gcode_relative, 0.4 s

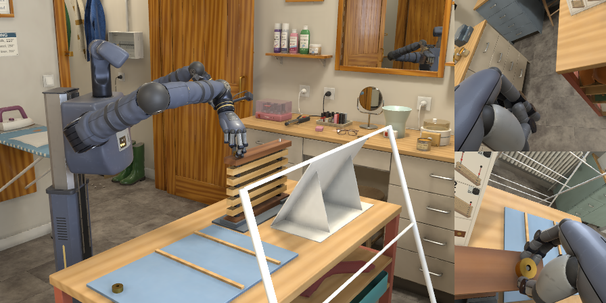R 570 -150 256, 1 0 -100, 53 -85 0, 20, tips 13 29 124, 24 64 125, 6 64 125, -10 43 56, -22 42 51. L 422 430 274, 3 0 -100, -100 3 -3, 0, tips 21 -44 80, 17 -47 124, 6 -44 74, -10 -40 66, -22 -39 60. Base. Camera 760 -1720 687, -14 96 -26, 99 14 0

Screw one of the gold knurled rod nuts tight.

T1 G91 G1 X0.4 Y-0.4 Z1.0 A0.0 B-0.1 C-9.4 S27.9
T1 M100 (thumb) -1.4 -12.4 2.3
T1 M100 (index) 1.3 9.0 1.3
T1 M100 (middle) 0.0 8.2 1.5
